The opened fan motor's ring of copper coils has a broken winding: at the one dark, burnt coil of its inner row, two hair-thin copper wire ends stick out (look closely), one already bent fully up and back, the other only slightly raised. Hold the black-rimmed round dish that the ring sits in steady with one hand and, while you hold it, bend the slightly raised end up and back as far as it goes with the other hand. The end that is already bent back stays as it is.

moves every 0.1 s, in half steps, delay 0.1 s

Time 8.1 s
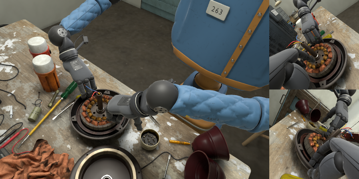C548 R467640372511598486561482423004t517538623i525560624m506558625r486558620e483581458 L500628334500600500589500455071t517513622i529395623m506456575r487460567e597580314

hold
Rt501506498i500498499m500497499r500499500 L508484499
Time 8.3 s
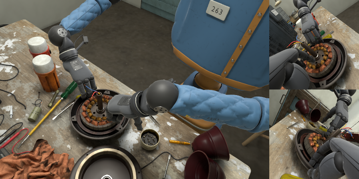C548 R467640372511598486561482423004t517538623i525560624m506558625r486558620e483581458 L500628334500600500589500455071t517513622i529395623m506456575r487460567e597580314

R502496501t500501500i500499500m500499500r500499500 L517468496
R500492503t500499500i500501500m500501500r500501500 L526454491
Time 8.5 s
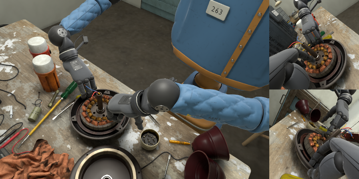C548 R467640372511598486561482423005t517537623i525560624m506558625r486559621e483581458 L502625334500600500589500455071t517513622i529395623m506456575r487460567e598579312

R499486504t500498500i500502500m500502500r500502500 L532448488
R500470503t500498500i500502500m500502500r500503500 L536446486e523482467
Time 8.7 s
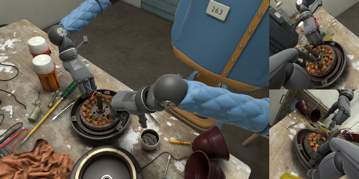C548 R467639372511598486561483422007t517537623i525561624m506560625r486560621e483581458 L505619332500600500589500455071t517513622i529395623m506456575r487460567e601578309

R503452503t500497500i500503500m500503500r500503500 L540448484
R502432504t500490500i501509500m500509499r499508500 L541450480
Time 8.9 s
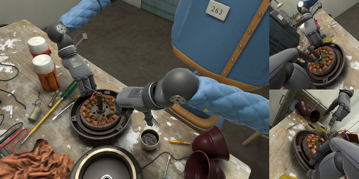C548 R467634372511598486561483422010t517535623i525563624m506561625r486562621e482579460 L509614330500600500589500455071t517513622i529395623m506456575r487460567e604576305

R499416504t500485500i501514500m500511499r499509500 L541452480
R496408507t500484501i501514501m500512500r499514500 L540456482
